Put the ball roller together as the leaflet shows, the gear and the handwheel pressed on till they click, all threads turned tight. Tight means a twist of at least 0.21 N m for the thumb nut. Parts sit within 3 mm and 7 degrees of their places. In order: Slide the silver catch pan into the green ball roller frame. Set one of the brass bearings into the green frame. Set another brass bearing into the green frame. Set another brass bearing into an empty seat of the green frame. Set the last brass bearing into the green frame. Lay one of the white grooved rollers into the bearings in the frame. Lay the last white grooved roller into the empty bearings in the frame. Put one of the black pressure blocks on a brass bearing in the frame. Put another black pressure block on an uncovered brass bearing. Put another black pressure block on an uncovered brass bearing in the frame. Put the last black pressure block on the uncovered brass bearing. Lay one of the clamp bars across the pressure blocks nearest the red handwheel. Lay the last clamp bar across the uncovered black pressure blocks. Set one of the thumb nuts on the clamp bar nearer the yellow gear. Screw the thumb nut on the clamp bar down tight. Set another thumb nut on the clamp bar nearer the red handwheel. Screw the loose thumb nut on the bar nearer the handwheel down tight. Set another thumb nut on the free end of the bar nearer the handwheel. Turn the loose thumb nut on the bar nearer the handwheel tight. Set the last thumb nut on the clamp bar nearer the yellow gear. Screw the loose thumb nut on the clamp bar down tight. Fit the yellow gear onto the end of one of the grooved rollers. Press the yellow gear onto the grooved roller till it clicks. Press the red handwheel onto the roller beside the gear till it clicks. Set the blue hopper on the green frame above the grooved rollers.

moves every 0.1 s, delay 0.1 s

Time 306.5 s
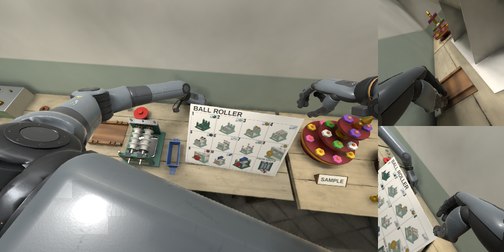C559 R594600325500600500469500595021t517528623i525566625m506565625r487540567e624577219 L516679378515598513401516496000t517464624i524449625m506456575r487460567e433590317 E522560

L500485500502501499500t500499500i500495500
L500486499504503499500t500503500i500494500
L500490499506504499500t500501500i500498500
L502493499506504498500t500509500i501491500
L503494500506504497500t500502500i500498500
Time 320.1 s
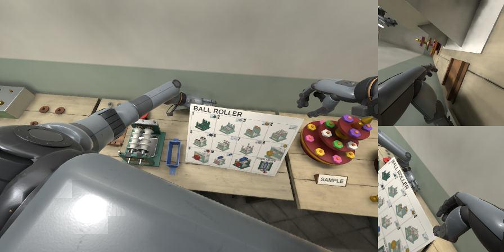C559 R594600325500600500469500595021t517528623i525566625m506565625r487540567e624577219 L517681383539582543409526533096t515537606i532370606m506369608r480370604e439602308 E522560

hold
hold
hold
hold
hold
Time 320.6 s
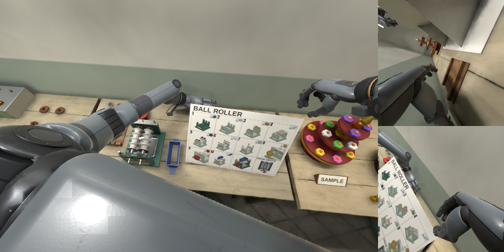C559 R594600325500600500469500595021t517528623i525566625m506565625r487540567e624577219 L517681383539582542409526533096t517537606i532370606m506369608r480370604e439602308 E522560

hold
L500501500
L499502500t502500500
L498502498
L497502496
L496502494
L494502492
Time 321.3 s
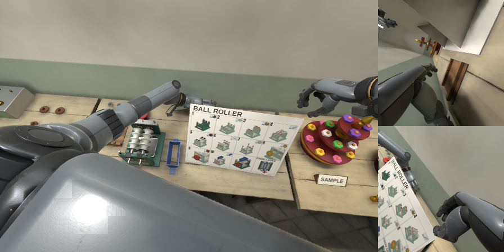C559 R594600325500600500469500595021t517528623i525566625m506565625r487540567e624577219 L516681382539582543409526534096t516537606i532370606m506369608r480370604e437602307 E522560

L493502492t503500500
L493501491
L493501491
L493502491t504501500
L493502492t504501499
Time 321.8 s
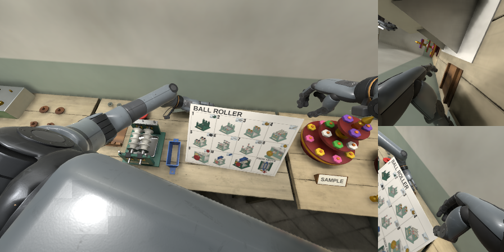C559 R594600325500600500469500595021t517528623i525566625m506565625r487540567e624577219 L513681378539582543409526534096t516537606i532370606m506369608r480370604e432603304 E522560

L494502492
L495502494
L496502496
Lt504501499
hold
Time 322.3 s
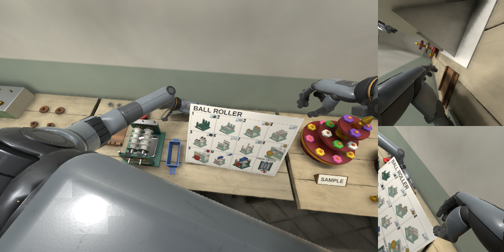C559 R594600325500600500469500595021t517528623i525566625m506565625r487540567e624577219 L511681375539582543409526534096t517537606i532370606m506369608r480370604e429603302 E522560

hold
L498494499
L497487499
L495485500498499500500t501501499
L491488501495497501500t498501499
L484493503492495503500t497500500e487488505
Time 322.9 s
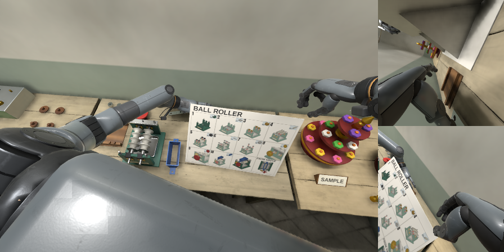C559 R594600325500600500469500595021t517528623i525566625m506565625r487540567e624577219 L508676375538583540409526531096t520537606i532370606m506369608r480370604e424601302 E522560

L477497504490493505500e486486507
L473498506488492505500
L471500505487492506500
L471499505487491506500
L471499506488491506500
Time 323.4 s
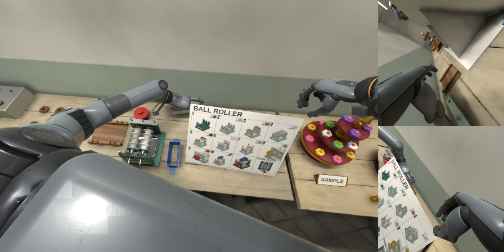C559 R594600325500600500469500595021t517528623i525566625m506565625r487540567e624577219 L494675377524594525403522511096t517537607i532370606m506369608r480370604e417594304 E522560

L471500506488492506500
L472500505488492506500
L478500504490494505500
L485499503493496503500
L493499502497497502500
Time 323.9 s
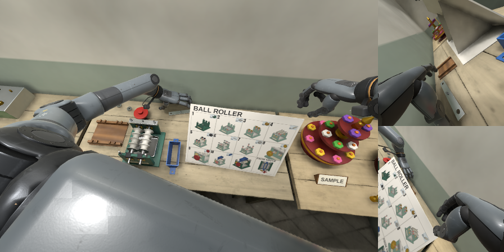C559 R594600325500600500469500595021t517528623i525566625m506565625r487540567e624577219 L480675379514599508401514495096t517537606i532370606m506369608r480370604e415590307 E522560

L498500501499499501500
hold
hold
hold
Lt500498502i500503504m500507503r500501501
Lt500492507i499511510m500539507r502519508
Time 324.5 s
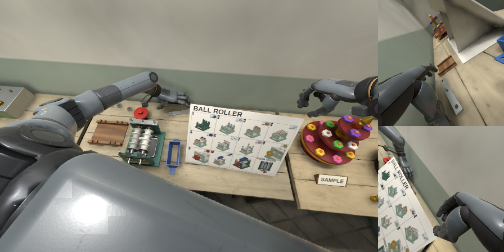C559 R594600325500600500469500595021t517528623i525566625m506565625r487540567e624577219 L480675379513599507401513494096t517536607i532370607m506370608r480370605e415590307 E522560

Lt499484512i498519515m500572491r506566503
Lt499480512i497521513m500574468r507581477
Lt499484508i498516508m500548461r505565454
Lt500490505
Lm500505491
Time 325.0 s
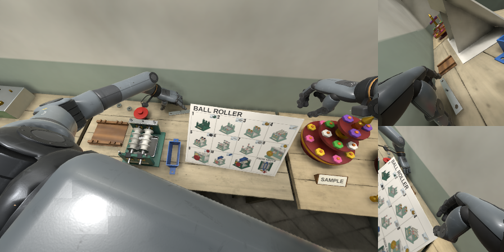C559 R594600325500600500469500595021t517528623i525566625m506565625r487540567e624577219 L480675379513599507401513494074t517516621i529397624m506454580r487456579e415590307 E522560

Lm500501497
Lr500501498
Lm500500499
hold
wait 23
L500501499498497500500e498496502
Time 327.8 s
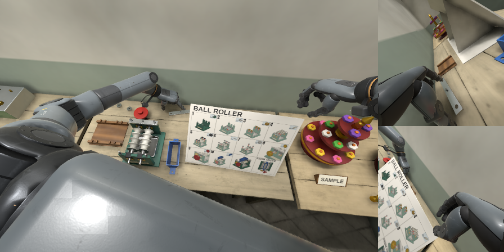C559 R594600325500600500469500595021t517528623i525566625m506565625r487540567e624577219 L480675379513599507401513494069t517513622i529399625m506456575r487460567e415590307 E522560

L500502499496493501500e497496501
L500503500495490502500
L500504499494488502500
L500506499495489501500
L500508499496492501500
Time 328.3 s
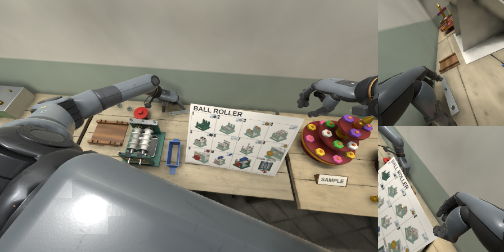C559 R594600325500600500469500595021t517528623i525566625m506565625r487540567e624577219 L480678378510600499404509474069t517513622i529399625m506456575r487460567e414588307 E522560

L500510499498495501500
L500509500
L500506500500500500500
hold
hold
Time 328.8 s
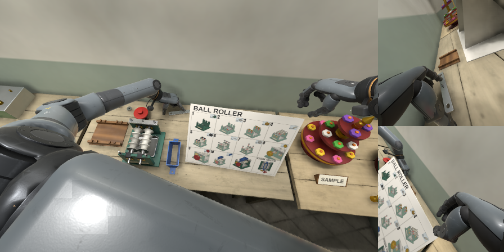C559 R594600325500600500469500595021t517528623i525566625m506565625r487540567e624577219 L480681378509600498405508471069t517513622i529398625m506456575r487460567e416590307 E522560

hold
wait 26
L500501501
L500503501
L501503501
L500502500
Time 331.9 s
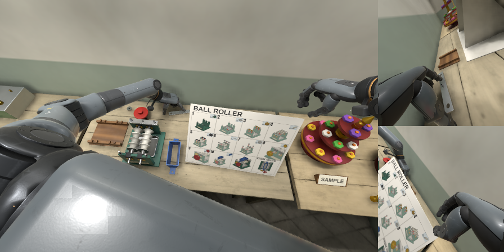C559 R594600325500600500469500595021t517528623i525566625m506565625r487540567e624577219 L480682378509600498405508471069t517513622i529398625m506456575r487460567e417591308 E522560

L500502500
L500502500
L500502500
L500502500
hold
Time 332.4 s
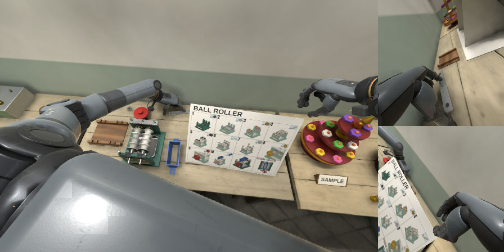C559 R594600325500600500469500595021t517528623i525566625m506565625r487540567e624577219 L480683378509600498405508471069t517513622i529398625m506456575r487460567e418591308 E522560

hold
Li500496499
hold
Li500498499
hold
hold
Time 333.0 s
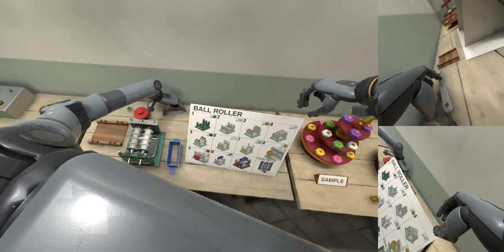C559 R594600325500600500469500595021t517528623i525566625m506565625r487540567e624577219 L480683378509600498405508471071t517513622i529395624m506456575r487460567e418591308 E522560

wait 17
Lt500498501i500502501
L500499500t500495502i499505502
hold
Lt500496501
Lt500499500i500502500
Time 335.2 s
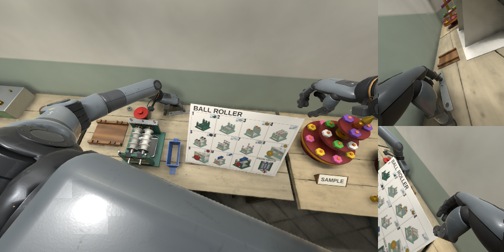C559 R594600325500600500469500595021t517528623i525566625m506565625r487540567e624577219 L480683378509600498405508471064t517508623i528400625m506456575r487460567e418591308 E522560

Lt500496500i500504499
Li500503499
Lt500494501i500502501
Lt500489501i500508501m500500497r500500497
Lt500499500i500502500m500501500r500499500
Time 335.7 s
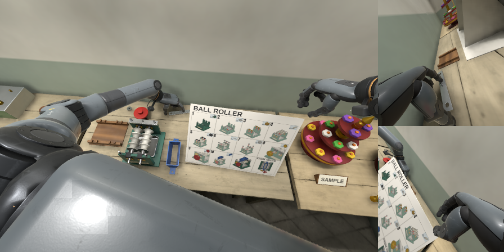C559 R594600325500600500469500595021t517528623i525566625m506565625r487540567e624577219 L480683378509600498405508471052t517500624i528407626m506456573r487460565e418591308 E522560

Lm500500501r500500501
Lm500500502
Li500498499
Lt500502500i500499500
hold
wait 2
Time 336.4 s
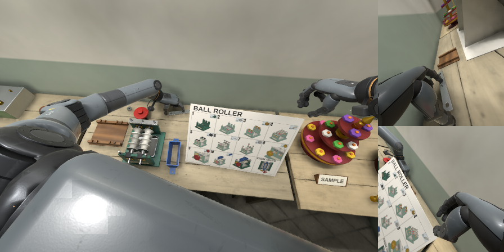C559 R594600325500600500469500595021t517528623i525566625m506565625r487540567e624577219 L480683378509600498405508471057t517504624i528404625m506456575r487460567e418591308 E522560

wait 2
Lt500495501i500505501m500500499r500500499
L500499500t500489501i499511501m500500497r500500497
Lt500483502i499516501
Lt500486501i499514500m500500497r500500497
Lt500491500i499509500m500500497r500500497
Lt501490500i499511500m500500497r500500497
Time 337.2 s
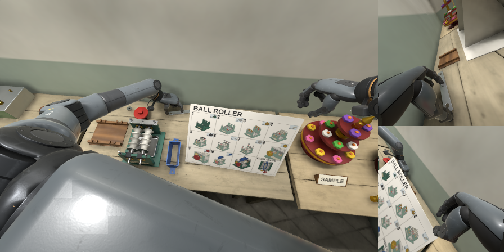C559 R594600325500600500469500595021t517528623i525566625m506565625r487540567e624577219 L480683379509600498405509471044t516495625i527413626m506456571r487460563e417591308 E522560

Lt502489500m500500497r500500497
Li499512500m500500497r500500497
Lm500500497
Lt502489500m500500497r500499497
hold
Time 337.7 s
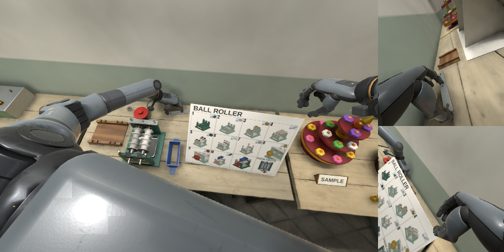C559 R594600325500600500469500595021t517528623i525566625m506565625r487540567e624577219 L480683378509600498405509471044t516495625i527413626m506456566r487459558e417591308 E522560

Lm500500497
L500501500t501488500m500499498r500499499
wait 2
L500500500
L500498500
L500496500
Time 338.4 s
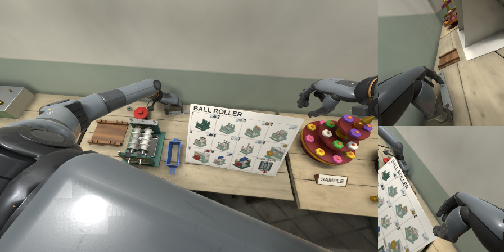C559 R594600325500600500469500595021t517528623i525566625m506565625r487540567e624577219 L480682378509600498405509471044t516494625i527413626m506455564r487458557e417591307 E522560

L500494500
L499493500t502490500i499510499r500499499
L499492500t501490499i499510498
L500491500
L500492500t501486498i499512498
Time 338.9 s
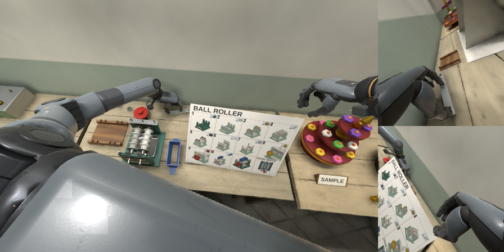C559 R594600325500600500469500595021t517528623i525566625m506565625r487540567e624577219 L480678378509600498405508471037t516490624i527418625m506455564r486457556e415589307 E522560

L500493500t502484498i499514498
L500496500t502483498i499515498
Li499516498
hold
hold
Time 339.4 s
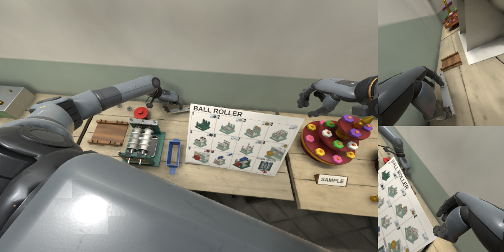C559 R594600325500600500469500595021t517528623i525566625m506565625r487540567e624577219 L480677378509600498405508471036t515490624i527419625m506455564r486457556e414588307 E522560

L508497498499501500500
L516495496499502500500e504496506
L522494495500503501500
L524494495500503502500
L528496494499503502500
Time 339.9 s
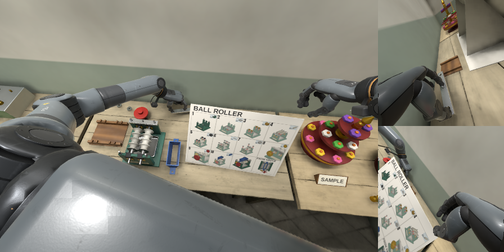C559 R594600325500600500469500595021t517528623i525566625m506565625r487540567e624577219 L489675376508600497403507475036t515490624i527419625m506455564r486457556e416587310 E522560

L529498494499503502500t504483498
L530500494500503501500
L530500493500503501500
L530500493499503502500
L529500494499503502500
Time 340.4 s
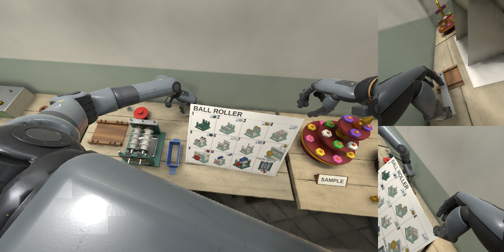C559 R594600325500600500469500595021t517528623i525566625m506565625r487540567e624577219 L507674373504600495402503481037t516490624i527419625m506455564r486457556e425589314 E522560

L526500495499503501500
L521501495500503501500
L513505496
L506507498
L502505499
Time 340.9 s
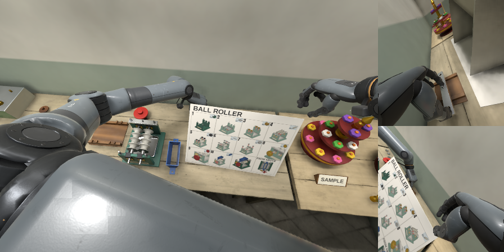C559 R594600325500600500469500595021t517528623i525566625m506565625r487540567e624577219 L515677371502600494401501485037t516490624i527419625m506455564r486457556e432592316 E522560

hold
hold
L500500500
L500501501499501500500
L500502501
L499502501
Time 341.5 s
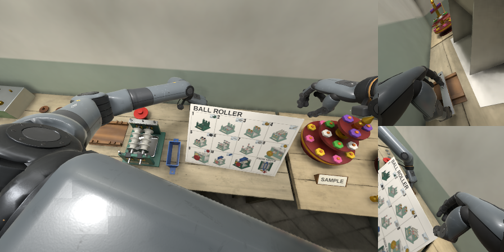C559 R594600325500600500469500595021t517528623i525566625m506565625r487540567e624577219 L515677371502600493401501485037t516490624i527419625m506455564r486457556e434592316 E522560

L499502500
L500502500
hold
L500501500
L500500500
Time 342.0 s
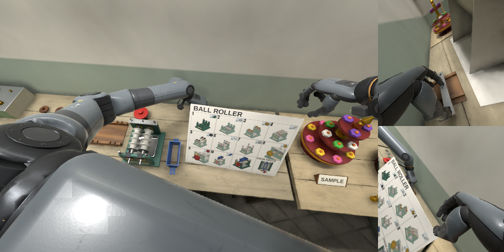C559 R594600325500600500469500595021t517528623i525566625m506565625r487540567e624577219 L515678371503600493401502485037t516490624i527419625m506455564r486457556e434592316 E522560

hold
hold
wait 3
Lt502491499i499508499
Lt500501500i500501500
Li500499500
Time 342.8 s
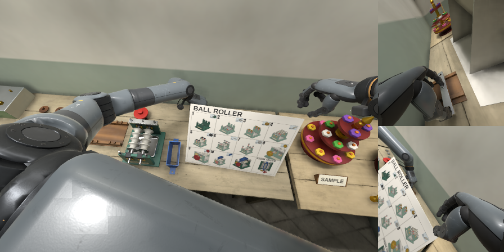C559 R594600325500600500469500595021t517528623i525566625m506565625r487540567e624577219 L515678371503600493401502485037t516490624i527418625m506455564r486457556e434592316 E522560

Lt500502500i500498500
Lt500502500i500497500
hold
Lt500504500i500495500m500501503r500501503
L499499500m500501507r500502506
Lt501506500i501494500m500501507r500503506
L500499500m500500506r500501506
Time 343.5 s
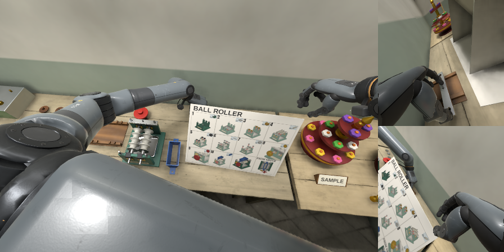C559 R594600325500600500469500595021t517528623i525566625m506565625r487540567e624577219 L514678371502600493401501485046t516496624i527412625m506456569r487459561e434592316 E522560

Lt501506500i501494500m500500505r500500505
L500499500
hold
Lm500500501r500500501
Lt500506500i501494500
hold
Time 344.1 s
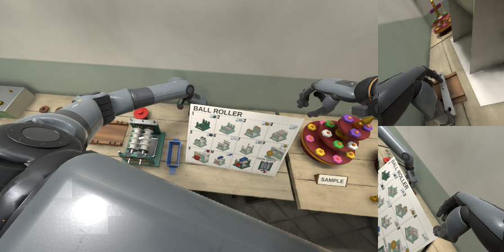C559 R594600325500600500469500595021t517528623i525566625m506565625r487540567e624577219 L515678371502600493401501485057t517503624i528404625m506456575r487460566e434592316 E522560

Li500496500
hold
hold
hold
L498500499501501497500
L496501499503501494500
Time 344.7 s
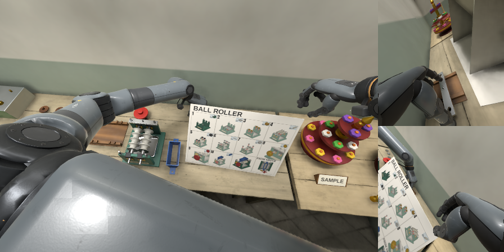C559 R594600325500600500469500595021t517528623i525566625m506565625r487540567e624577219 L514678371504600494401503486063t517508624i528400625m506456575r487460566e433592315 E522560

L495503499504500492500
L495504499504500492500t500498500i500502500
L497503500503500495500t500496501i500504501
L499501500501500497500t500498500i500501500
Lt500496501i500503501
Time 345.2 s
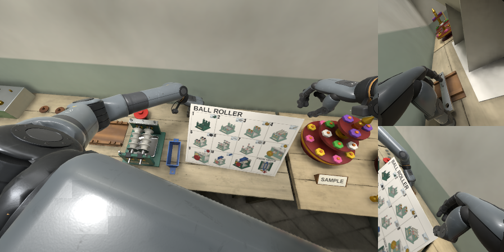C559 R594600325500600500469500595021t517528623i525566625m506565625r487540567e624577219 L513679371515599500402515486059t517504624i528403626m506456575r487460566e430595312 E522560

Lt500490501i499509501m500500497r500500498
Lt499500500i500499500m500500501r500500501
Lt500498500i500501500m500500499r500500499
Lt500504499i500495499m500500502r500500501
Lt500501500i500499500
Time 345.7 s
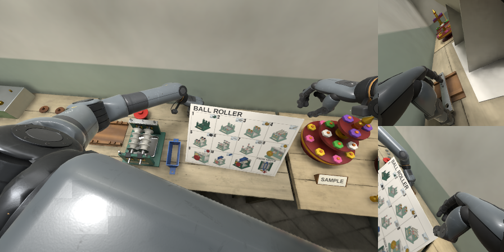C559 R594600325500600500469500595021t517528623i525566625m506565625r487540567e624577219 L513679371515599500402515486055t517502624i528404626m506456575r487460566e430595312 E522560

Lt501494501i500505501m500500498r500500499
Lt500487501i499513501r500500497
Lt500486501i499514501m500500497
Lt500490500m500500497r500500497
Lt501491500i500508500m500500497r500500497
L500500500m500500497
